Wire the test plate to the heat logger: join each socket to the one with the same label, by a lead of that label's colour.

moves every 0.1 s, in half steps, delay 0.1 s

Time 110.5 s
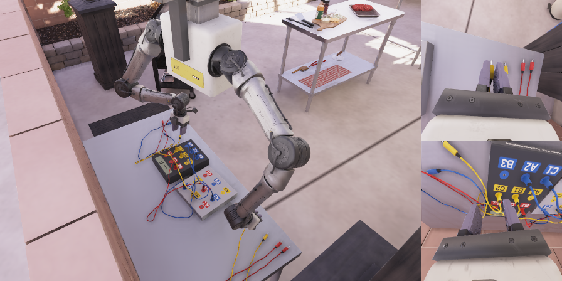C543 R458752537492599492578502438044e387705575 L548760411549577540559505419011e567654401

R496480536530498476500 L482450530484506532500
R494488540530498476500 L478456534484506532500
R492494542530498478500 L474468540482506530500
R490500542530498478500 L471480546482506530500
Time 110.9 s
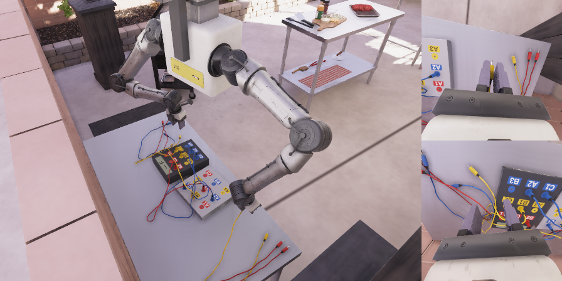C543 R456749544507599512579502439044e383701578 L544751417533590528554507416011e578646406

R492508538530498478500 L467494550482506532500
R494516530530498478500 L463502554482506532500
R496528522530498476500e488488494 L461504556482506532500
R498536518530498476500 L461504556482506532500
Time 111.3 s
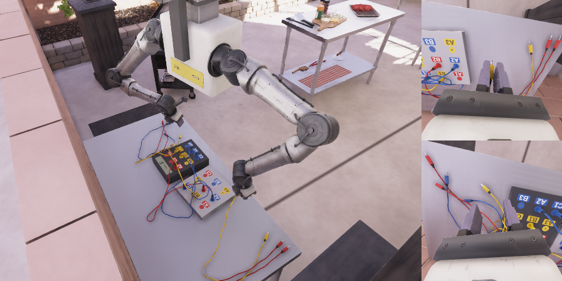C543 R455752552523591535581502441044e379696582 L536749429511598513548506413011e584643409

R498538514530498476500 L461506554482508532500
R500538512530498478500 L463508556482508532500
R500538512530498478500 L461512554482506532500
R500538514530498476500 L461516552482506532500
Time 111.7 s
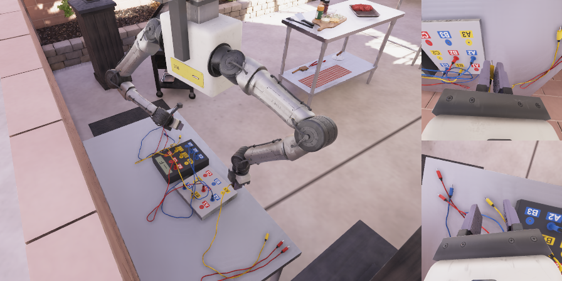C543 R455760555537575555582502443044e378696579 L528751441488599500542505409011e583647410

R498540514530498478500 L461524550482506530500
R498540512528498478500 L463530548482506530500e470566500
R498542508524500482500 L472536538486506526500
R498546506518500486500 L478540530490504520500
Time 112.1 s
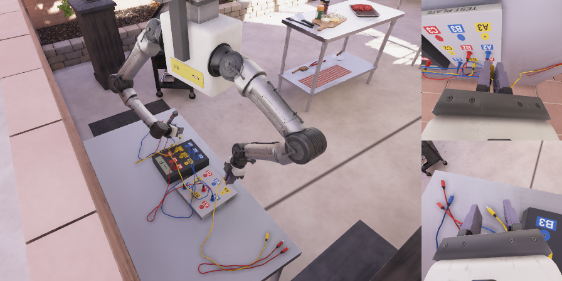C543 R454770558548552571583501444044e383702574 L519758453464592487537501407011e576663410

R500544504510498492500 L486546520492502512500
R500538504506498496500 L490550512494502508500
R498522502 L496550504
L500546502
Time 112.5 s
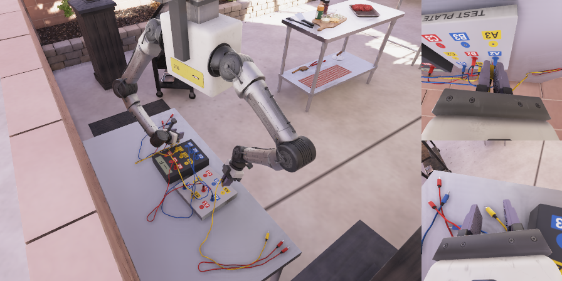C543 R454778559549545574583500445044e387705571 L517767456457589484536500407011e573672412

L500538500
R500500500 L500528500
L500514498
hold
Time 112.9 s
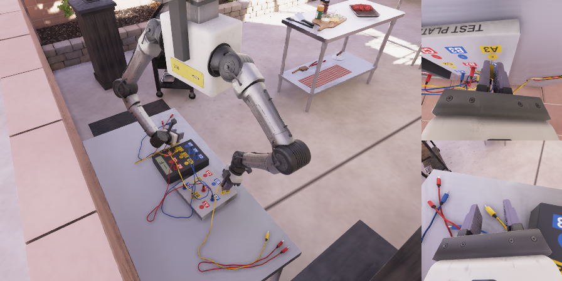C543 R454778559549545574583500445044e388706571 L516775456457589484536500407011e570678414

L502500500
hold
hold
hold
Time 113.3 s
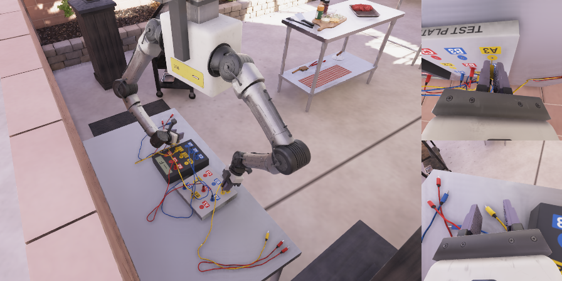C543 R454778559549545574583500445044e388706571 L517775456458589484536500407011e570678414

hold
R500490502498498500500 L500504500502500500500
R500482504496494502500 L500508498
R498480504492486502500 L498508498
R500484506488480502500 L500508500
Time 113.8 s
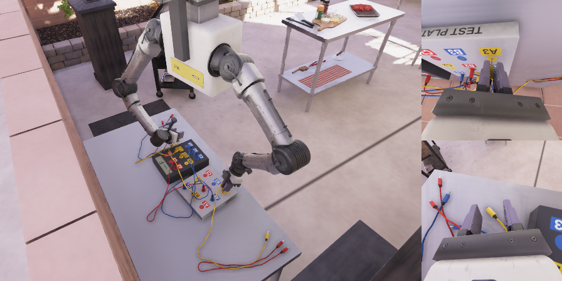C543 R454776559547547575584500446044e387705572 L517776456458589484536501407011e570678414

R500492510486476504500 L500508500e490504496
R500500512484474506500 L500508502e490504496
R500502510482472506500
R500502510482470504500e498498480 L500504500
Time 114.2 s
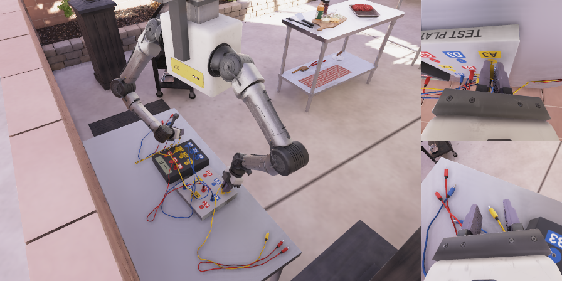C543 R454774561530558576593497465044e386704569 L517777456457589484536501407011e568679414

R500502510482470504500
R498502510482472506500
R500502510482472506500
R500504508482472506500
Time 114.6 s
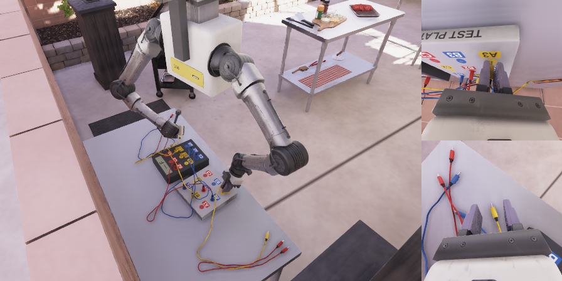C543 R454775564511569572599497487044e386704566 L517777456457589484536501407011e568679414

R500510508486476504500
R498516506490482504500
R500518504494488502500
R500516502496494500500
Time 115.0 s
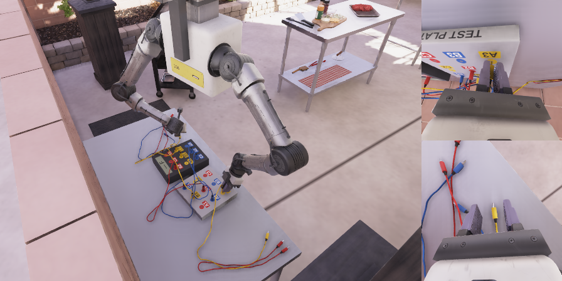C543 R453777565498576565600500504044e388706564 L517777456457589484536501407011e568679414

R500510502498498500500
R500504502
hold
hold
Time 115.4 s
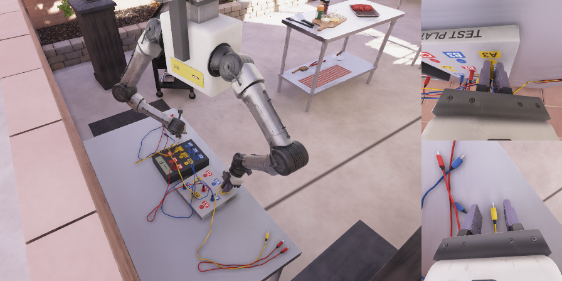C543 R454779565497577564600500505044e388706564 L517777456457589484536501407011e568679414

L500508500
L502514500
L504518502
L504516502
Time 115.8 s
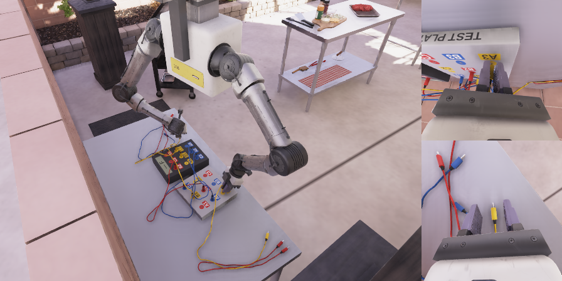C543 R454779565497577564600500505044e388706564 L517779456456589484535501407011e568680415

L504522502
L506524502
L506522502
L506518502502500494500
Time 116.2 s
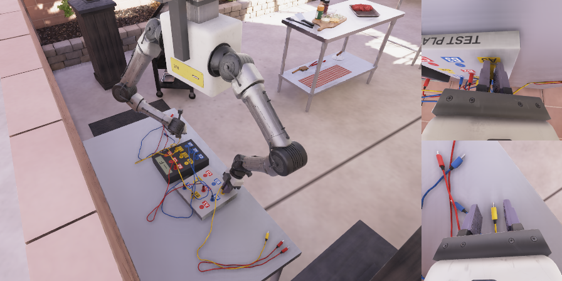C543 R453779565497577564600500505044e388706564 L517780456456588484535501406011e568681415

L502510500
L500500500
L498498500
hold
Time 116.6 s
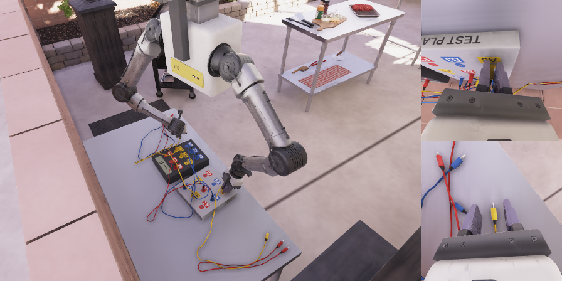C543 R454779565497577564600500505044e388706564 L517780456458589484536501407011e568680415

hold
R498506502490500500480 L500498500500500500515
R498512502480502500500
R500516504474504500500
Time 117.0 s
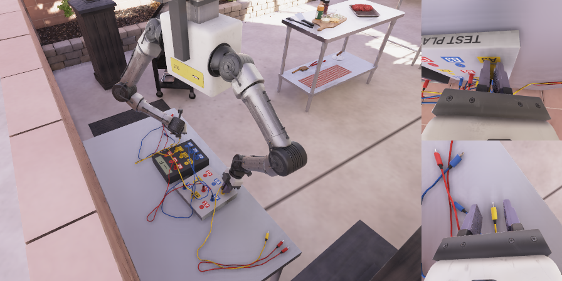C543 R453780565497581558600500505044e387706566 L517780456458589485536500407011e568680415

R500520502472504498500
R500520502480502498500
R500520498490500500500
R500518496
